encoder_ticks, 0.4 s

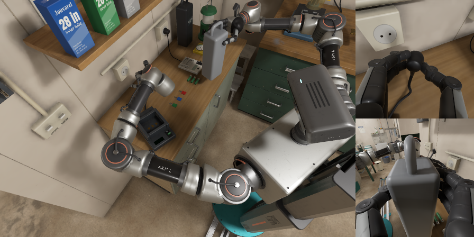R joints 117 49 -121 91 15 59 173, 584 -118 1199, -10 99 -12, 100 10 0, 71, tips 0 -46 145, 23 43 146, 0 43 146, -23 43 147. L joints 100 45 -88 102 -136 66 -28, 733 219 1046, 88 1 -47, -3 -100 -8, 20, tips 0 18 143, 23 -16 147, 0 -19 147, -23 -77 145. Torso joints 590. Base. Camera 30 458 1761, 46 -27 -85, -57 -82 -5
3379,2603,670,3083,2219,2720,4011,71,0,-46,145,23,43,146,0,43,146,-23,43,147,3188,2561,1050,3205,504,2802,1724,20,0,18,143,23,-16,147,0,-19,147,-23,-77,145,590,0,0,2048

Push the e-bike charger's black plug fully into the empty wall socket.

3382,2606,673,3088,2222,2717,4012,57,0,-5,134,23,19,142,0,19,142,-23,20,143,3160,2479,1020,3243,234,3044,1983,5,0,-14,126,23,12,132,0,12,132,-23,-78,145,591,0,0,2048
